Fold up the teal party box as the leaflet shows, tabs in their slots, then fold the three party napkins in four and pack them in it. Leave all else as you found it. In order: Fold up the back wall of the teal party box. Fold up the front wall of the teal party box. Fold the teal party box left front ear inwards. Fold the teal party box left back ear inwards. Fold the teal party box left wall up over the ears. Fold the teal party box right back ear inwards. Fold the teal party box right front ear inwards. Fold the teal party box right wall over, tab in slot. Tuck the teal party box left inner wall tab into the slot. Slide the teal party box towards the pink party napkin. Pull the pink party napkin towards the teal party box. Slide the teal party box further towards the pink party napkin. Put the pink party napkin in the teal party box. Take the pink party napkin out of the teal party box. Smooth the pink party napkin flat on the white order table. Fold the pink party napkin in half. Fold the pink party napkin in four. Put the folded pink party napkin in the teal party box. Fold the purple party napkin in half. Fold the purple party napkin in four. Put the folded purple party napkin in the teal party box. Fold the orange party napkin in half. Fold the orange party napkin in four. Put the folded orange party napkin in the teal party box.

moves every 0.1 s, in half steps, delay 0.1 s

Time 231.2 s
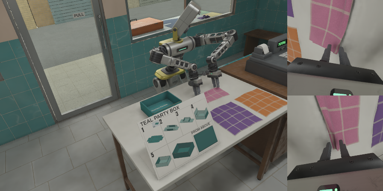C533 R579720581517594471546466418026e507636581 L621720604517594471454534582026e662641663

R483492525 L485490526
R487476520504500501500 L488474521503500502500
R491456515508500503500 L491458515506500505500
R492448514508500506500 L492450514508500503500
R490450510509502505503 L491452511508498503503e497472510
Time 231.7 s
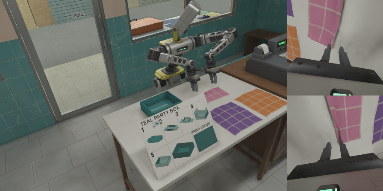C533 R576711586515595474547470417026e503632583 L618711609515595474453530583026e663636666

R469456494510514503500 L490466503502486507500e495480504
R449462478510524500507 L491480493498474509500e492488497
R436468471510530500500 L490488490495468509500
R435468470511530499510e431500520 L491488488494466508504
R438466470511530499500 L490488490494466508500
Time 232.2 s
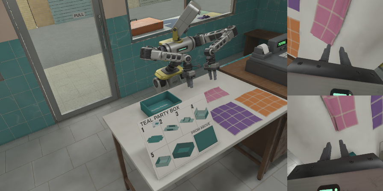C533 R563701581511598481529479407036e487630587 L615705608514596476434527570033e661633666

R439466471512532501504 L490488490494466508500
R436466471512532501500 L490488490494466508500
R438468470510530500500 L491486488494466508504
R434484464508532499500 L490486490494466508500
R428500459507536501500 L490488490495468509500
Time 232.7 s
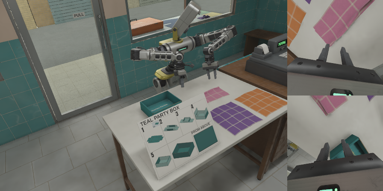C533 R546693573507599489500489401040e471634593 L613702605515596475413525543037e659632663

R426506455504536501500 L490488490495468509500
R427506457504536501500 L490488490494466508504e489488494
R427508457504536501500 L490488490494466508500
R426508455504536501500 L490488490494468508503
R426506455504536501500 L490488490493468509500
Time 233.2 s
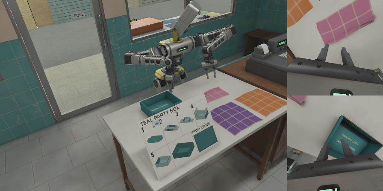C533 R525695561504600492466494406040e459643599 L610698602515596474403518513044e656630661

R426506455503536502500 L492488491494466508500
R427508457504536501500 L490488490494466508500
R427508457504536501500 L490488490494468508504
R427506457504536501500 L490488490495468509500
R427506457504536501500 L490488490495466509500e488490493
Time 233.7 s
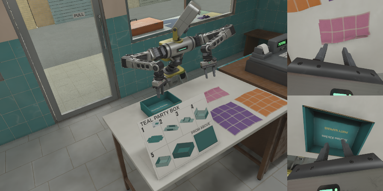C533 R505697549501600496437498423040e454649603 L607695600515595474402510481048e654629659

R427506457504536501500 L490488490494466508500e486488495
R427506457504536501500 L490488490494468508504e488490496
R429506455504536501500 L490486490494468508500
R433506459503532502500 L492488491494468508500
R458504475502520501500 L496494495496480505500
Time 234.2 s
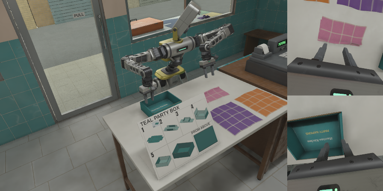C533 R486698538500600500415500448040e454650602 L605692597516595473413501452052e650626658

L500498497
R500500500
hold
R500504500500500500495
R501520498
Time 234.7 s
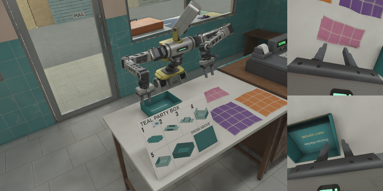C533 R484699537500600500413500450040e454650602 L604691597516595473414500449052e650626657

R501540498500500500494
R500550500
R499552502
R500552500500500500494
R500546500
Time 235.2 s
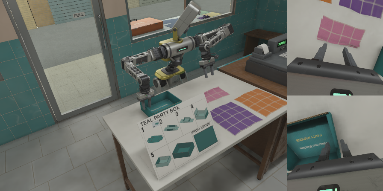C533 R484711537500600501413500450028e454652602 L604691597516595473414500449052e650626658

R500528500
hold
hold
hold
R498500499500500500497
hold
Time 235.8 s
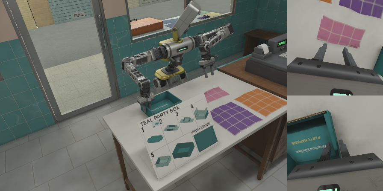C533 R484715537500600500413500450026e454653602 L605691597516595473414500449052e650626658

R500500500500500500497
hold
R500500500500500500497
hold
R500500500500500500497
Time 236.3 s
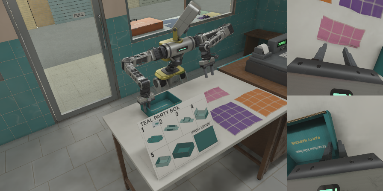C533 R484715537500600500413500450020e454653602 L605691597516595473414500449052e650626658

hold
R500500500500500500497
hold
R500500500500500500497
hold
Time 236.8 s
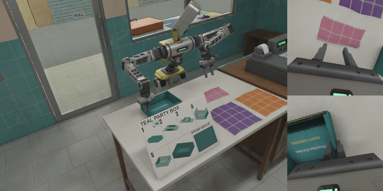C533 R484715537500600500413500450011e454653602 L605691597516595473414500449052e650626658

R500500500500500500497
hold
hold
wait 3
R504500508
R511500521500498500500
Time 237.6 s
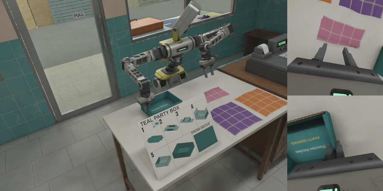C533 R484715537500600500413500450009e454653602 L605691597516595473414500449052e650626658

R519500540
R526500555500498500500
R529500563
R531500567
R531500567
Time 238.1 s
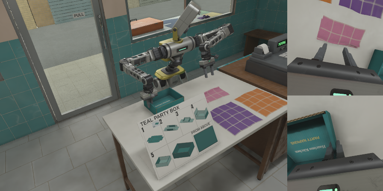C533 R491715552500600500414500449009e448658609 L605691597516595473414500449052e650626658

R533500566
R541500565
R555500563
R568500563
R572500561
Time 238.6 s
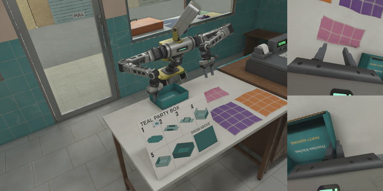C533 R504715569500600500414500449009e446660612 L605691597516595473414500449052e650626658

R573500556
R574500552
R576500549
R577500547
R576498546e555460449
